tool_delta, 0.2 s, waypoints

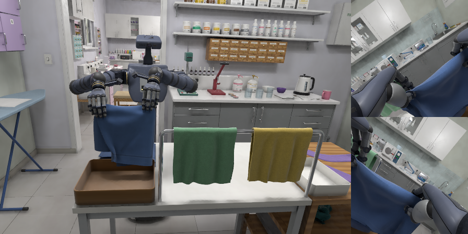R -309 307 940, 18 90 -39, 18 -42 -89, 2, tips 19 43 122, 22 62 126, 4 58 126, -13 53 122, -27 55 109. L -126 274 966, -10 90 -42, -3 42 91, 1, tips 17 -35 124, 22 -51 126, 4 -52 124, -12 -47 122, -28 -49 110. Base. Camera 614, 1 31 95, 100 -4 0

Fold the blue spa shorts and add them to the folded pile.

R499494527502500501498t500521490i498482493m500491496r500501500l500500500 L495508527499501499499t503470486i496520490m500504497r500500500l500500500 B500500501
